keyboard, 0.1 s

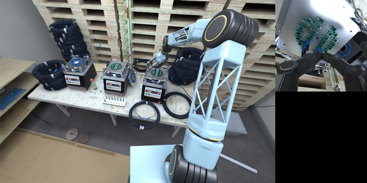R 183 644 858, -18 96 23, -95 -11 -28, 0, tips 0 -11 175, 30 94 176, 0 11 177, -30 95 176. Base. Head -2 50. Camera 989, 0 76 65, 100 0 0

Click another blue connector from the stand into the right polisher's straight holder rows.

> f2
